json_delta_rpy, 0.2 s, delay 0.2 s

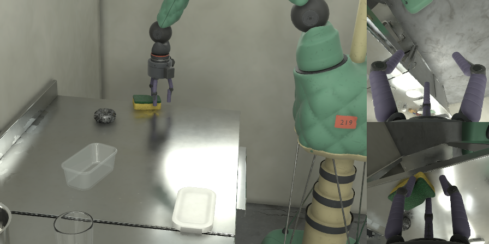R -6 -656 847, 0 0 -100, -28 96 0, 57. L 493 -48 1142, 0 0 -100, 0 100 0, 102. Camera 1678 -404 1557, -90 -9 -42, -12 99 4

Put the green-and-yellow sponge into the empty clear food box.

{"right": {"position": {"x": 0.4, "y": -0.8, "z": 20.0}, "rotation": {"roll": -0.2, "pitch": -0.7, "yaw": -2.0}, "grip": 0.55}, "left": {"position": {"x": 0.0, "y": -0.3, "z": 0.0}}}
